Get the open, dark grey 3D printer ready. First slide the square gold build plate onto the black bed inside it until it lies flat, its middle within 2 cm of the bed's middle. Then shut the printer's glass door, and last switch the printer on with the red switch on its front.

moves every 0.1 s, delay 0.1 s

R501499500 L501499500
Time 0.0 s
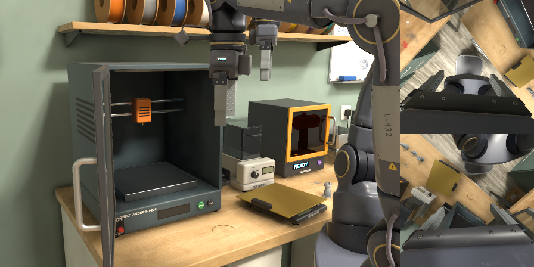C512 R544517486500600500478500403110e616486471 L515533423500600500523500597110e562489362

hold
R501500501
R502502503500501501500
R502503505499503502500
R501505508499504503500e506501506
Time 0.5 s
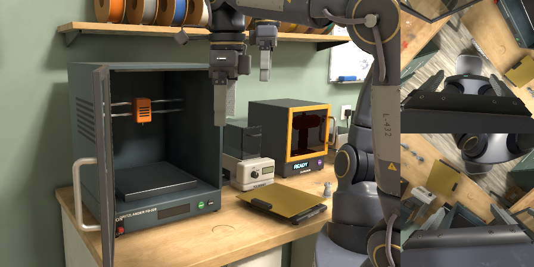C512 R545518487500600500477500403110e616486471 L515533423500600500523500597110e561489363

R500506510499504503500e506501509
R500508513499504503500e506501510
R500510515498505503500e507502509 L501500499
R499513516498506504500e507502511
R499516517498507503500e507503513
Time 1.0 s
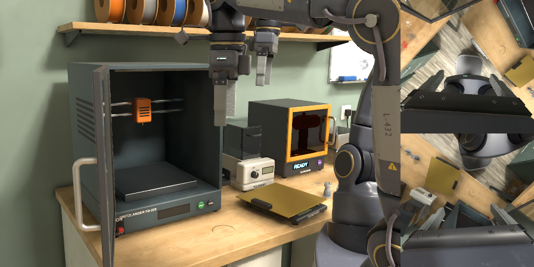C512 R544522494494600497469495405110e619487475 L515533423500600500523500597110e561489362

R498519518497507503500e507503514
R498522519497508503500e506503515
R497526519497508503500e505503516
R496528517497508502500e503503517
R495532517497508501500e500503517
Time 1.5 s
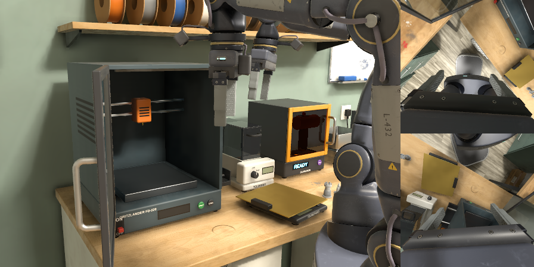C512 R542534503488599493457488411110e622488483 L515533423500600500523500597110e561489362

R495535515497508500500e499503517
R496537513497507500500e497503516
R496540511497507499500e495503516
R497541508498507498500e493503515
R498542506498507498500e491503513
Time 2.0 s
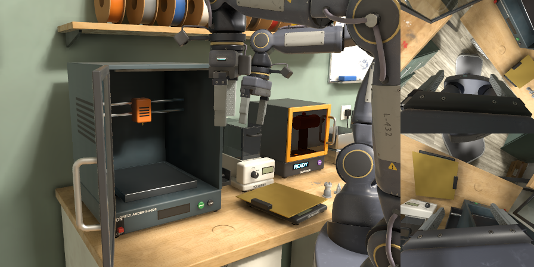C512 R539553511488599489445484418110e621490491 L515533423500600500523500597110e561489362

R500542504499507498500e491502511
R502543502500506497500e489501510
R504541499500505496500e487500508
R505539498501505496500
R507537498502505497500
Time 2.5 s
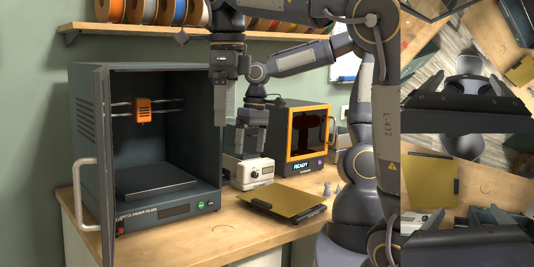C512 R539575512492599488436486425110e616491497 L515533423500600500523500597110e561489362

R508533498502505497500
R510530497502505497500 L502499499
R510527497503504497500e488499498
R510524498503503498500e488498495
R510523497503503498500e488498493
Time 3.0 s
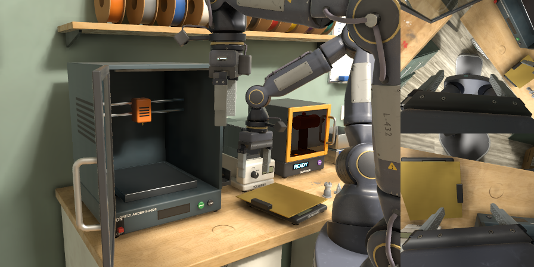C512 R543591511497600492430492429110e609491498 L515533423500600500523500597110e562489362

R512521498504503498500e490498494
R511515499503503498500e493498495
R510512499503502499500e494498495
R508510498502502499500e495499495
R506507498502502500500e496499496
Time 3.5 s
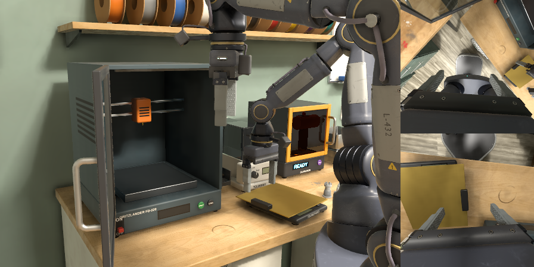C512 R548600510500600498426498433110e605490495 L515533423500600500523500597110e562489362

R505505499502501500500
R504503500502501500500
R503502500
hold
hold
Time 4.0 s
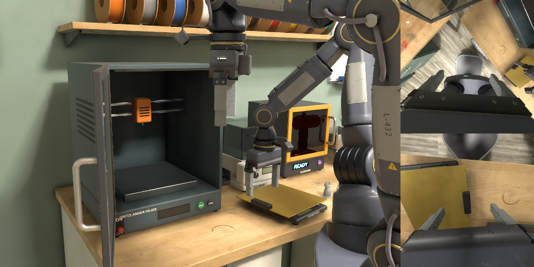C512 R550603510500600500425500434110e604489494 L515533423500600500523500597110e562489362

hold
hold
hold
R502499498
hold
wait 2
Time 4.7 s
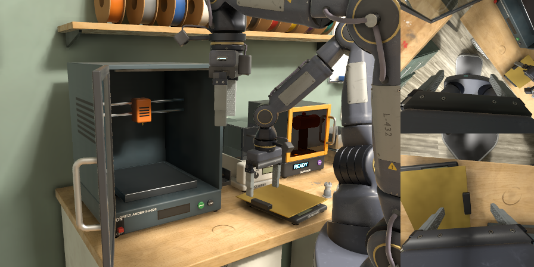C512 R550603510500600500425500434110e604489494 L515533423500600500523500597110e562489362

R500509500500500500460
R500520501500500500460
R501524501500500500460
R501521501
R502515500500500500460
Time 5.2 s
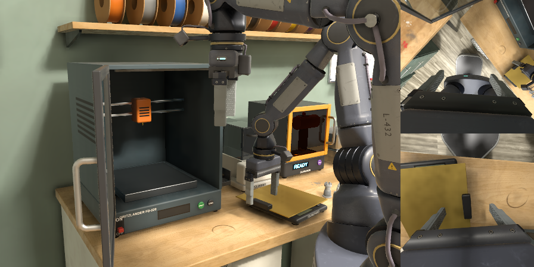C512 R550610510500600500425500434097e595489492 L515533423500600500523500597110e561489362

R501511500500500500460
R501505500
hold
hold
hold
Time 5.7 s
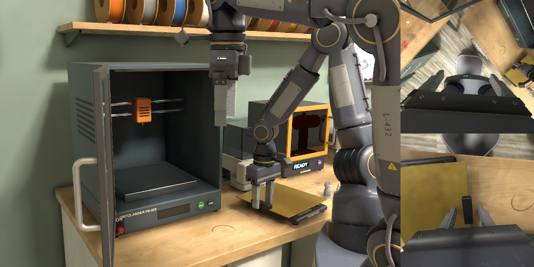C512 R550614511500600500425500434050e588490491 L515533423500600500523500597110e562489362

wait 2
R500500499500500500460
R500500499500500500460
R501499499500500500460
R501499500
hold
R501500500500500500460
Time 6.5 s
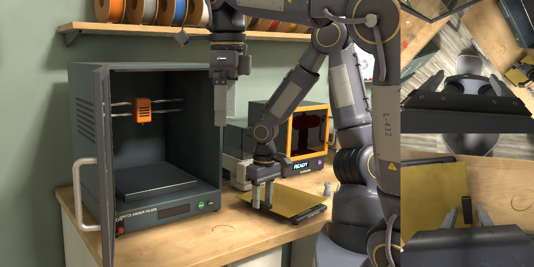C512 R550614511500600500425500434039e588490491 L515533423500600500523500597110e562489362

R501499499
hold
R501492499
R501480499
R500471499
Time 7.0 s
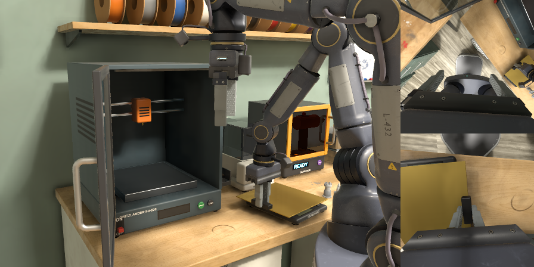C512 R550614511500600500425500434021e589490491 L515533423500600500523500597110e562489362

R501469500
R501475500
hold
hold
R501499499
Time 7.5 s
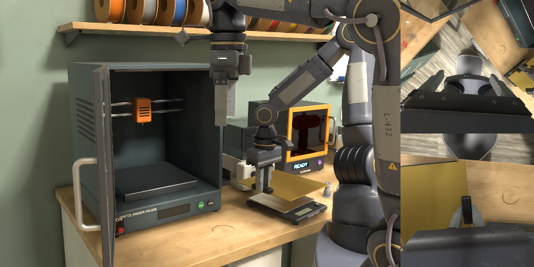C512 R550602511500600499425499434021e605489495 L515533423500600500523500597110e562489362

hold
R501498499501500500500
hold
hold
hold
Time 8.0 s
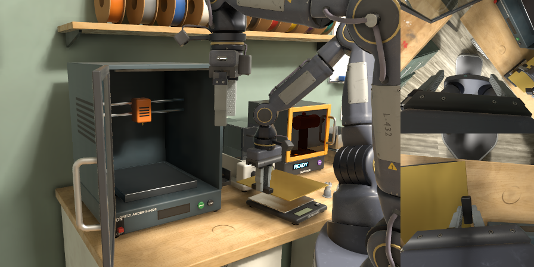C512 R550602510500600500425500434021e605489495 L515533423500600500523500597110e562489362

R501496483501494499500 L488488498502499503460
R501493465501488499500 L474476496505498507460
R500490450501483500500 L461466494508497510460
R500489444500482500500 L455464494510497512500
R498488441500480500500 L451463494511497514500
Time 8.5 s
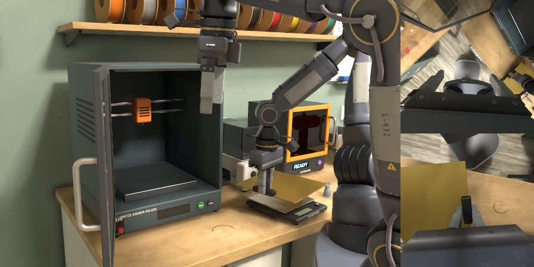C512 R550600499500600501435501424021e609490496 L506525422492600506520496598110e560489363

R496488441499480499500 L450463494512496515460
R493489440499479499500 L448463494513496515460
R489490443500480499500e480493473 L449467494513496515460
R482490446500480500500e476492465 L447470493512496514460
R474490449500479500500 L446474492511497512460
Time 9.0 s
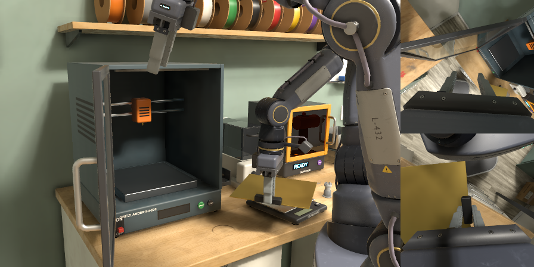C512 R547595469501600500465501406021e605488490 L479507420468591525517479596043e554491366

R462493457500479500500 L443481491509498509471
R452495468500481500500 L443492491506499507500
R445496481499481500500 L450507493503499504500
R442497492499480500500 L460520495
R443498504500480501500 L475527496
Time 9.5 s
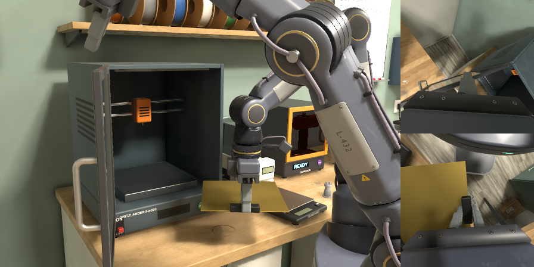C512 R526591450501600500501500400021e586488472 L451501416455582536518469593000e537499374

R443498514500480501500 L487528497
R448499526500482501500 L497522499501500500500
R453499536501484501500 L500515500
R461500546501485501500 L501508501
R469500551501487501500 L502503501
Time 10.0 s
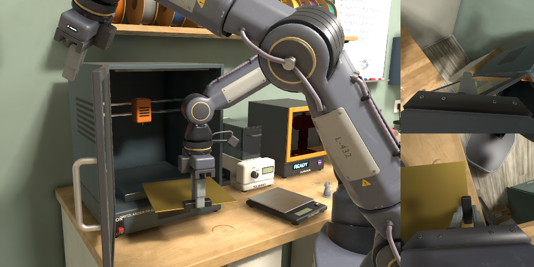C512 R499591458501600500534499406021e566495471 L443513414454581536517468593000e536500370

R476500555501490501500
R478499557501492501500e483513519
R479501556501493500500e482515518
R478502553501495500500e480518518
R477502549501497501500e479520517
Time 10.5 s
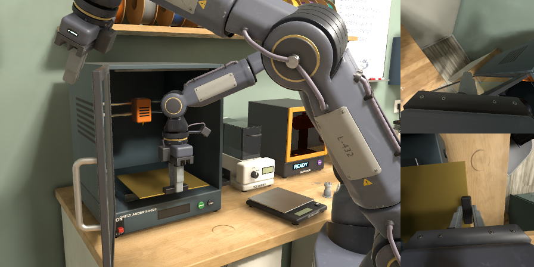C512 R485592486501600500551499414021e557502482 L443514414454581536517468593000e537499369

R478502541e480521515
R481504533e481520512
R485505526e483519510
R489507519e487516507
R494507512e491511504
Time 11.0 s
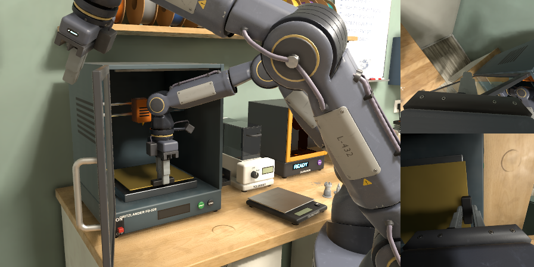C512 R474594506501600500553500415021e547512489 L443514414454581536517468593000e537499369

R497504505
R500501502
hold
hold
hold
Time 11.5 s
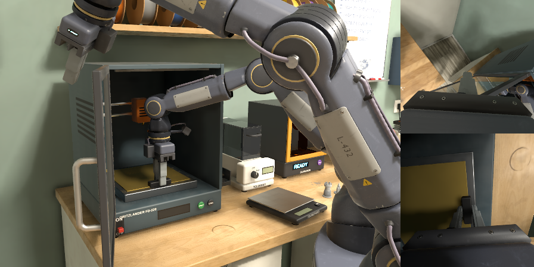C512 R472597509500600500553500415021e545515491 L443514414455581536517468593000e537499369

hold
L502499499
L503499499
hold
L502499500
hold
